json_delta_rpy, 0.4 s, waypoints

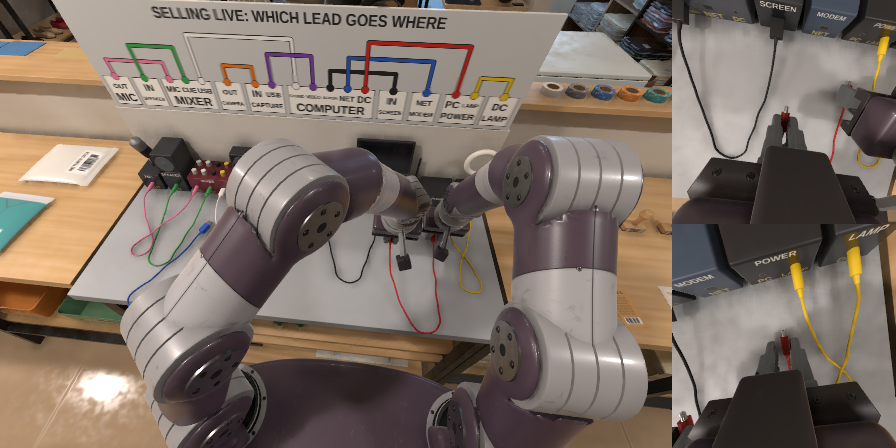R 500 -195 24, 34 -1 -94, -4 -100 0, 21. L 441 -77 76, 34 -2 -94, -5 -100 0, 10. Base. Camera 17 7 652, 61 7 -79, 11 -99 0

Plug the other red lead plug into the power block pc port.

{"right": {"position": {"x": -1.0, "y": -0.9, "z": -7.1}, "rotation": {"roll": 0.0, "pitch": 0.0, "yaw": 0.1}}, "left": {"position": {"x": -0.2, "y": 0.1, "z": 0.1}, "grip": 0.00}}
